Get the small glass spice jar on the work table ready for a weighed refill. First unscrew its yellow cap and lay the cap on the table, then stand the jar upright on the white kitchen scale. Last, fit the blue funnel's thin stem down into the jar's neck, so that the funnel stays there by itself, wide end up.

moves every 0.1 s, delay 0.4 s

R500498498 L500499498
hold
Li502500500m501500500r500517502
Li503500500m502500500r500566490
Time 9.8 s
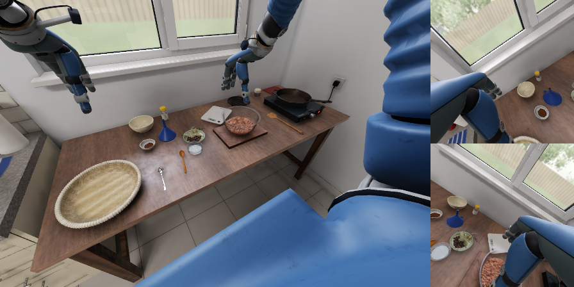C542 R526578432500600500451500587154t526483696i537667699m507668700r478668694e542447318 L385560382500600500549500413153t526517696i537333698m507332700r478331694e372469247

L499498498i504500500m503500500r502594454
Lm503500500r504581417
Lr504538426
hold
Lr500500488
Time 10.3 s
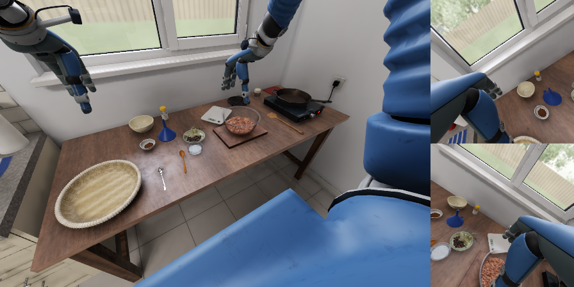C542 R526578432500600500451500587154t526483696i537667699m507668700r478668694e542448318 L385560382500600500549500413153t526517696i539333699m508332700r478377691e372469247

Lr500500497
hold
Ri501500500m501500500r500484502
Ri503500500m502500500r500434490
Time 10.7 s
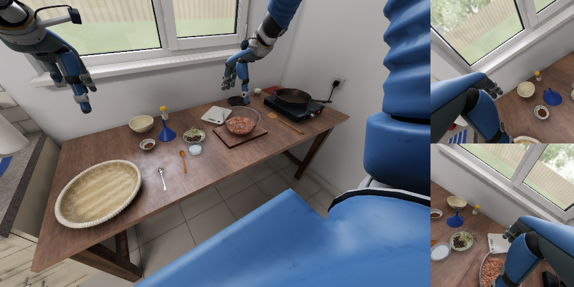C542 R526578432500600500451500587154t526483696i537667699m507668700r478668694e542448318 L385560382500600500549500413153t526518696i541333699m511332700r482436609e372469247

Ri504500500m503500500r502406454
Rm503500500r504419417
Ri502501500r504462425
R499498498
hold
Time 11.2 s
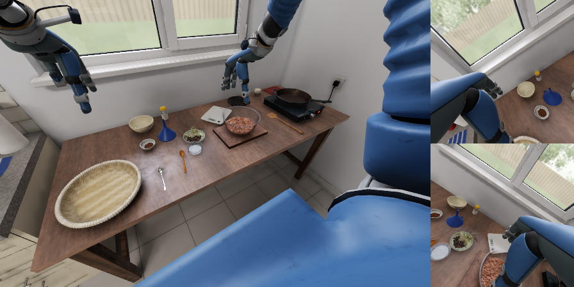C542 R526578432500600500451500587154t526483696i538667699m508668700r478644695e542448318 L385560382500600500548500413153t526518696i541333699m511332700r482436607e372469247

Rt500501500i500496501m500499500 Lt500499500i500502501m500501500
R491499502502502501500t500509502i500488501m500491500 L500498496503502500500t500491502i500513501m500509500
R478499509504505502500t500514502i500486501m500488500 L500497492508504500500t500487502i500515501m500512500
R462500515506508504500t500514502i500488500m500488500 L499495486514507500500t500486502i501512500m500512500
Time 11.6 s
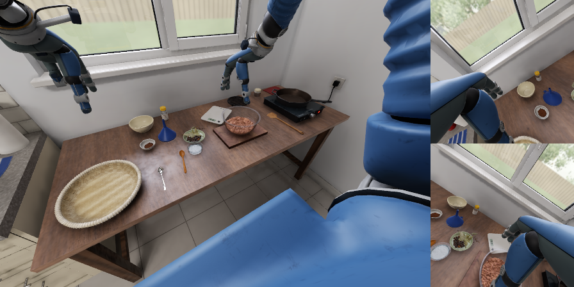C542 R526578432500600500452500587154t526482696i542668698m511668700r482564609e542448318 L385560382500600500548500413153t526518696i541333699m511332700r482436607e372469247

R451500519507510505500i500489500m500488500e487511513 L498495482518509499500t500491500i501510499m500512500
R453500518507509505500t500504500i500489500m500488500e493510514 L499495483516508499500i500511500m500512500
R465499513506507504500i500489500m500488500e500509515 L500497487511506499500i500512500m500512500
R478500509505504504500t500502498i500489500m500488500e511507515 L502498492507504499500t500497498i500513500m500512500
